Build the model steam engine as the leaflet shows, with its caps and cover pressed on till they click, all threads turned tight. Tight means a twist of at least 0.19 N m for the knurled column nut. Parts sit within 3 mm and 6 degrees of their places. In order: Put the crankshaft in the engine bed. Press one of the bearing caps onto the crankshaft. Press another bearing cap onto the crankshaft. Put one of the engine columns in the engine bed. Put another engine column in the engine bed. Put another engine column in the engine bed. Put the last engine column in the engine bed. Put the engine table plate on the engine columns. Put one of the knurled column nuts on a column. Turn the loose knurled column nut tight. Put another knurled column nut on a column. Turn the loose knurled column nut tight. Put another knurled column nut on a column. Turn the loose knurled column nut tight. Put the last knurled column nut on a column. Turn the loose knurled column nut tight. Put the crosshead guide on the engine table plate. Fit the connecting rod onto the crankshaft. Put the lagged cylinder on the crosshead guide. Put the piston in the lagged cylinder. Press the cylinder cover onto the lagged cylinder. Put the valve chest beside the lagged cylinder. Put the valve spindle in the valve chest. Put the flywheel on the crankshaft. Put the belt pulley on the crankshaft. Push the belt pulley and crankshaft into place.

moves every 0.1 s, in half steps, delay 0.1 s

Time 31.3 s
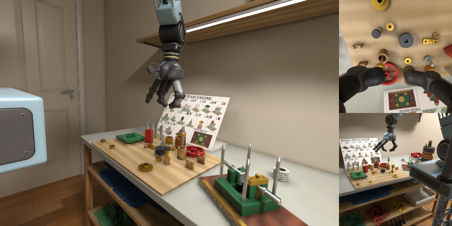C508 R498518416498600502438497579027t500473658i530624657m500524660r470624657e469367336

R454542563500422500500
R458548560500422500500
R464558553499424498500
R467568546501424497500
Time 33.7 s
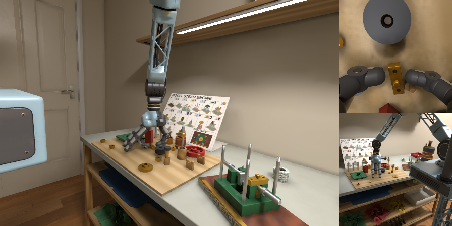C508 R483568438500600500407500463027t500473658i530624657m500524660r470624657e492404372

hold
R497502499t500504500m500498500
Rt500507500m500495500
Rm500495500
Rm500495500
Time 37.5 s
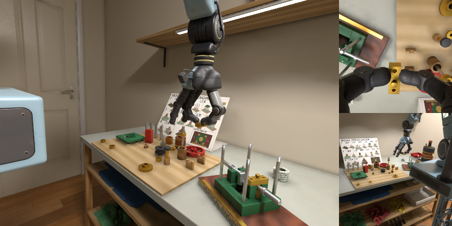C508 R528525376501600501438500579011t500481658i530597676m500515660r470595676e479367319

R581520423499544498500
R559536439499538496500
R533560463499526496500
R513580483499514498500
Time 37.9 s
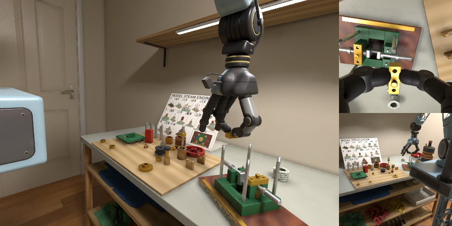C508 R545529360503600501467500594011t500481658i530597676m500515660r470595676e486370315

R502580495499506498500
R499562498
R496532501
hold
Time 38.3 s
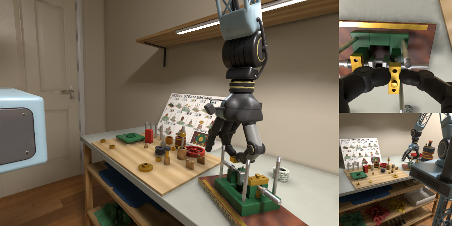C508 R547545357503600500474501596011t500481658i530597676m500515660r470595676e496377320

hold
hold
R501506502
R501512502
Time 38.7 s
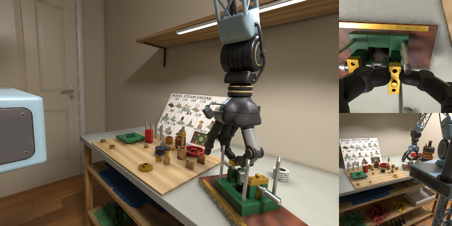C508 R547546357504600500473501596011t500481658i530597676m500515660r470595676e496378321

R501512502
R500506500
R502504499500500500500
R502506499
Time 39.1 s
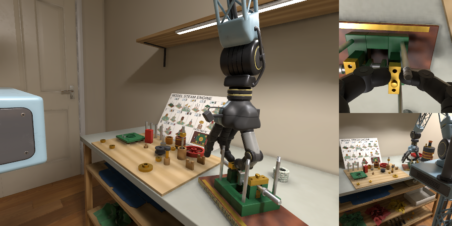C508 R547548357504600500473501596011t500481658i530597676m500515660r470595676e497379322

hold
hold
hold
R500504500
R500508500
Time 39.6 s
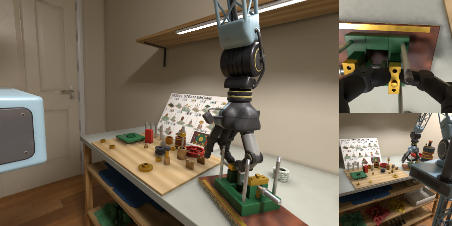C508 R547549357503600500473501596011t500481658i530597676m500515660r470595676e498380322

R500514500
R502518499
R502524499
R503528501
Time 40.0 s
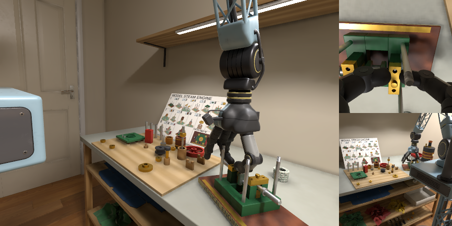C508 R547550357504600500473501596011t500481657i530597676m500516659r470595676e499380323

R503532501
R503534501
R503534501
R503530501
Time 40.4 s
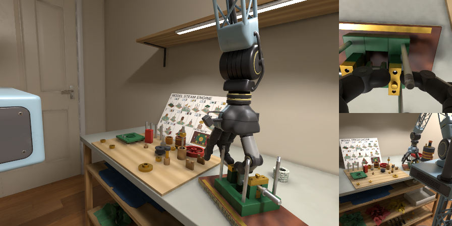C508 R547551357504600500473501596012t500481655i530597676m500516657r470595676e499381323

R503524501t500519492i500499500m500470484
R502514499
R502508499
R502502499i500499500
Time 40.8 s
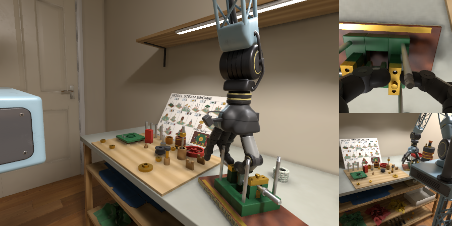C508 R547551357504600500473501596012t500481656i530596676m500516657r470595676e499381323

R503498501
R503496501t500519489m500470481
hold
Rt500519487m500470478
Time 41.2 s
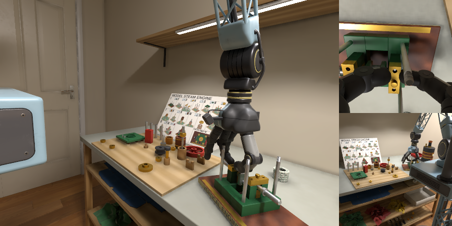C508 R547550357503600500473501596011t500482658i530595676m500515660r470595676e498380323

hold
hold
R502498499
R502496499
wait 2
Rt500510494m500483490
Rt500499500m500499500
Rm500501500
Rt500499500
R500500500t500498500m500502500
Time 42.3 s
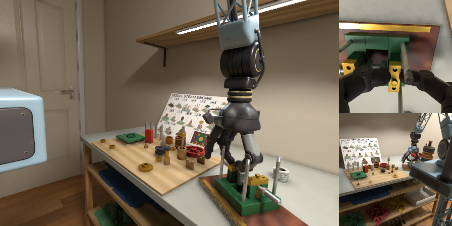C508 R547549357504600500473501596011t500481658i530595676m500516660r470595676e498380322

Ri500502499m500502500r500502499
Rt500496500i500504498m500504500r500504498
Rt500497500i500515492r500516492
Rt500498500i500520488r500520489
Ri500519488r500516490
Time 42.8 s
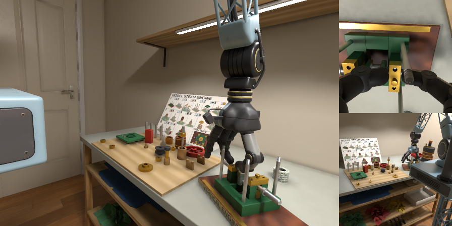C508 R547549357503600500473501596018t500478658i530600673m500519660r470601673e498380322

Ri500515489r500514490
Ri500510493r500510492
Ri500506495
Rr500502498
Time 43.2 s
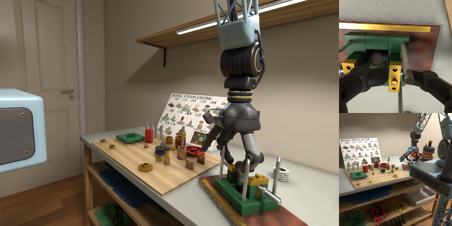C508 R547549357503600500473501596020t500477658i530622660m500520660r470622659e498380322

Rr500503497
R500488500
R500466500t500501500r500504496
R500450500
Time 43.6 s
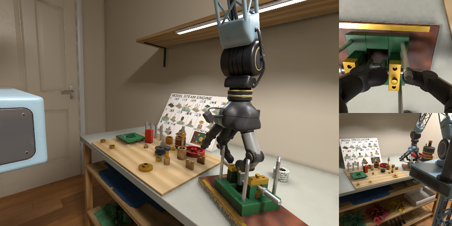C508 R547548357503600500473501596020t500477658i530624657m500520660r470622660e498379322

R500446500
R500460500
hold
hold
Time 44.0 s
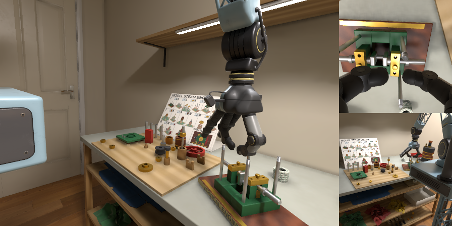C508 R547538357504600500473501596019t500478658i530624657m500520660r470622659e492374318

hold
hold
R500498500t500499501
Rt500492508m500508507
Rt500473518m500530518
